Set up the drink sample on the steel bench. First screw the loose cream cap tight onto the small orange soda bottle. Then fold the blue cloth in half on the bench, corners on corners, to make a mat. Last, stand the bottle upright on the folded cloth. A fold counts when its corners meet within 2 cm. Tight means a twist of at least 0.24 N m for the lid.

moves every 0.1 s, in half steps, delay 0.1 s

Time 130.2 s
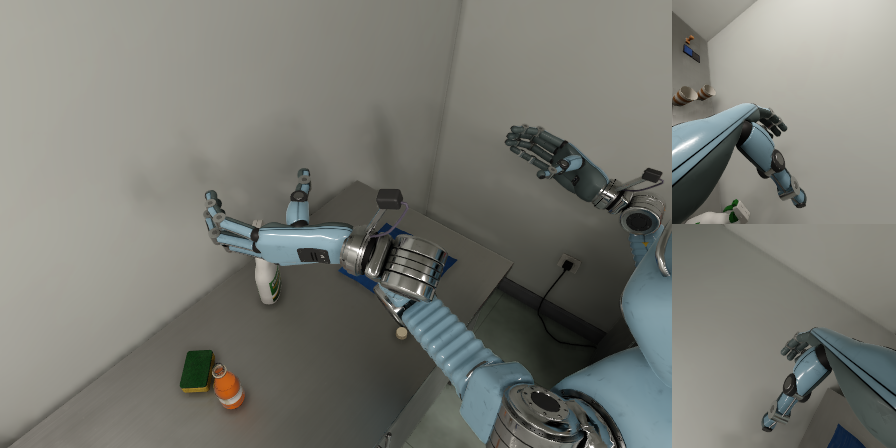C546 R596633424403483483485491598108t516523626i525655627m507655627r489656622l472656603e674705358 L468598357473488596596488526108t516477626i525345627m507345627r489344622l472344603e526665359

hold
R501492499e508490500 L500492497e514488505
R501478496e524468498 L501478496e537464514
R501462496e531446497 L503462494e553446515
R501450496e528436500 L503452494e554434511
R501446499e523434503 L501446499e550430509
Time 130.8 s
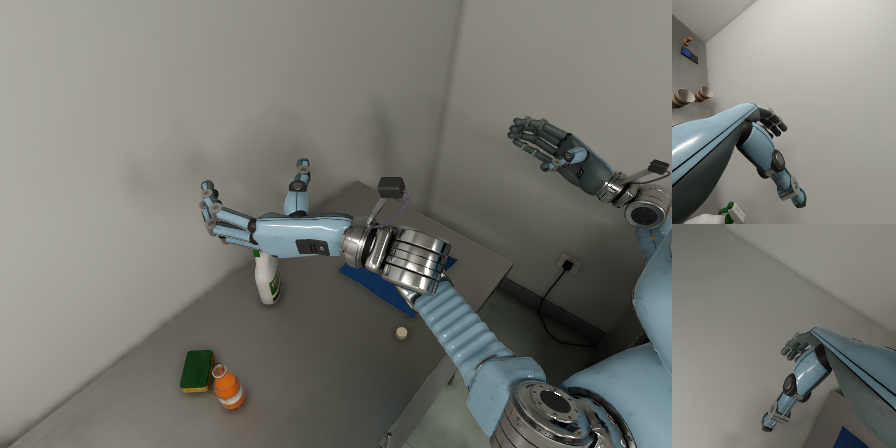C546 R596625424403482483484490598108t516523626i525655627m507655627r489656622l472656603e680695358 L469590356473488596596488525108t516477626i525345627m507345627r489344622l472344603e536654361

R500454500500500500500e518442498 L499454501e542442502
R499460501e515446496 L499460501e540450499
R499466501e515448493 L499464501e541452498
R501476501e515452487 L500474503e542462497
R501492501e513472490 L500492503e534478500
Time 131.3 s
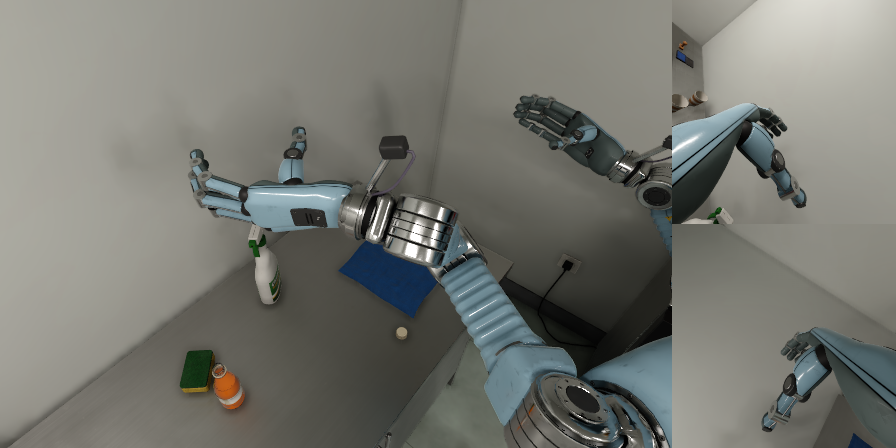C546 R596614424403482483484490598108t516523626i525655627m507655627r489656622l472656603e685679356 L468579357473488596596488525108t516477626i525345627m507345627r489344622l472344603e547639361

hold
hold
hold
hold
L501498499
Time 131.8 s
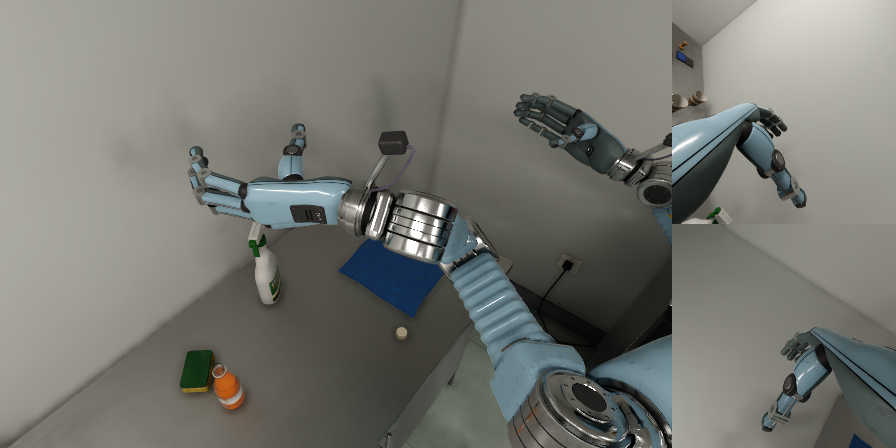C546 R596614424403482483484490598108t516523626i525655627m507655627r489656622l472656603e685678356 L468579357473488596596488526108t516477626i525345627m507345627r489344622l472344603e549638362

Rr500498501
Rr499479504l501490507
Ri501500500r500432492l504453517
Rr501419466l508417497
Rr501436449l507420461
Rr501473460l504453447
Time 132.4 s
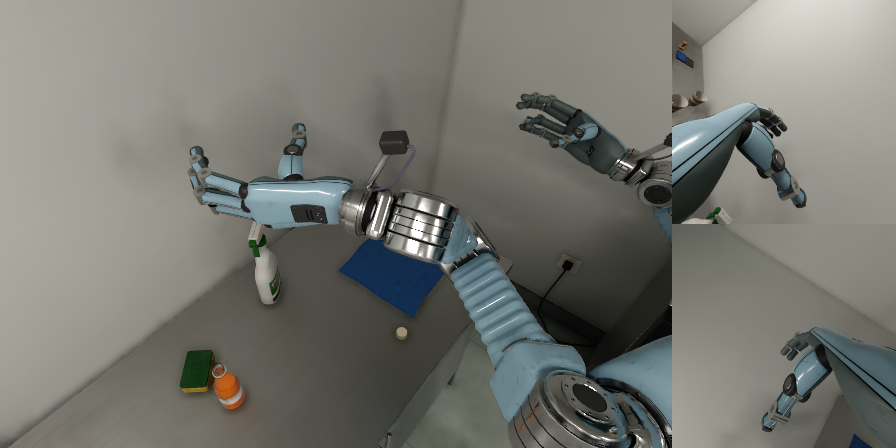C546 R596614424403482483484490598108t516523626i526655627m507655627r488579604l477588614e685678356 L468579357473488596596488526108t516477626i525345627m507345627r489344622l472344603e549638361

Rr501491480l500489463
Rr501497494l501498488
Rt500500499r501498496l502500497
R499498499l501500497
R494494494496496504500l501500497
